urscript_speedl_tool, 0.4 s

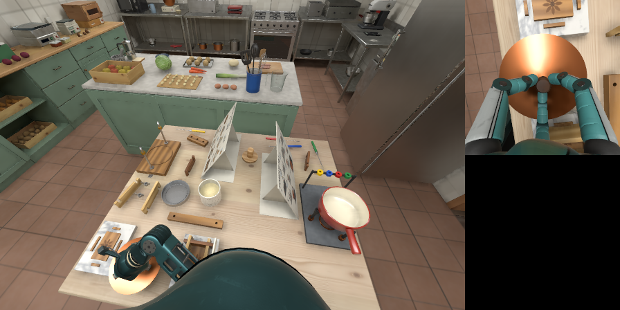R -357 720 116, -41 91 11, 66 21 72, 22, tips 0 -18 152, 17 10 152, -17 10 152. Base. Head 9 49. Camera 1643, 0 75 66, 100 0 0

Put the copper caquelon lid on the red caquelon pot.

speedl(in_tool([0.157, 0.020, -0.174, -0.10, 0.06, 0.25]), a=5)
rq_move(243)
set_thumb([0.000, 0.004, -0.003])
set_index([-0.004, -0.003, -0.004])
set_middle([0.004, -0.003, -0.004])
set_base([0.000, 0.000, 0.000])
set_head([0.00, 0.00])
